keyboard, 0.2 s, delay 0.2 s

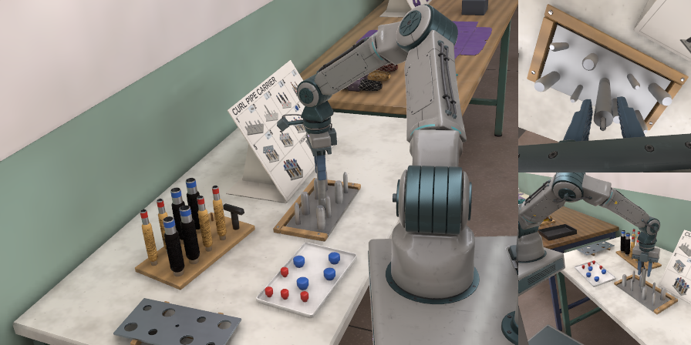R 81 791 1506, 0 100 -1, -8 1 100, 31. Base. Camera 906, -5 46 89, 99 10 0

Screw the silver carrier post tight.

> r1 q26
